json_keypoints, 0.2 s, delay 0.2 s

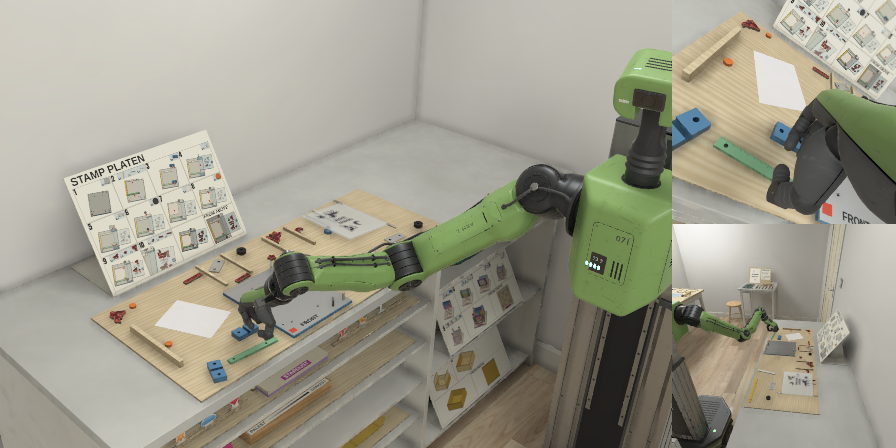R 500 -562 50, 2 0 -100, -10 -100 0, 10, tips 18 29 107, 18 64 108, 6 44 74, -10 40 66. Base. Camera 1371 462 1067, -64 -59 -49, -68 73 2
{"arm": {"points": [497.5, -562.8, 170.0, 501.1, -547.7, 50.1, 498.2, -577.1, 50.0], "thumb": [17.9, 29.3, 106.7], "index": [17.7, 64.1, 107.6], "middle": [6.2, 43.5, 74.5], "ring": [-10.1, 40.3, 66.1]}, "base": [0.0, 0.0, 0.000]}

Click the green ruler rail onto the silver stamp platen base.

{"arm": {"points": [501.3, -566.3, 141.4, 509.9, -550.2, 21.9, 506.7, -579.8, 21.4], "thumb": [17.6, 29.8, 106.3], "index": [17.8, 64.6, 107.7], "middle": [6.2, 43.5, 74.8], "ring": [-10.1, 39.7, 65.7]}}
